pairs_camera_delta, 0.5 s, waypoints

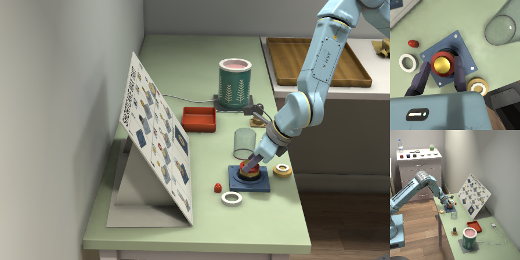R 147 70 1466, -57 62 54, 34 -42 84, 49. Camera 782, 1 -89 -46

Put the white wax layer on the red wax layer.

position x=+0 y=+1 z=+1 rotation rx=+0.0 ry=+0.3 rz=+0.1 grip=+15
